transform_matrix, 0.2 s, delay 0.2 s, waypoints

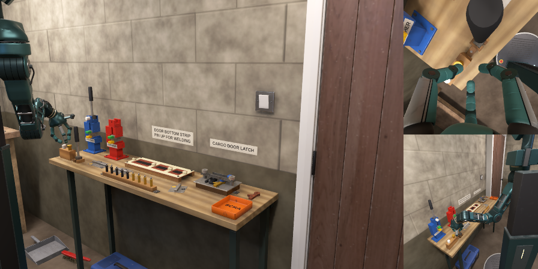R -10 500 127, 22 13 -97, -39 -90 -21, 36, tips 0 -26 153, 23 13 153, -23 13 153. Base. Camera 907 -1239 577, -8 97 -23, 100 8 -1
matrix: 0.896 -0.387 0.216 -0.010 -0.419 -0.899 0.129 0.500 0.144 -0.207 -0.968 0.127; gripper: 0.036; thumb: 0.000 -0.026 0.153; index: 0.023 0.013 0.153; middle: -0.023 0.013 0.153
base: 0.000 0.000 0.000

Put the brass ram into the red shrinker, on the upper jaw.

matrix: 0.905 -0.396 0.156 -0.009 -0.407 -0.913 0.043 0.529 0.125 -0.102 -0.987 0.128; index: 0.023 0.013 0.152
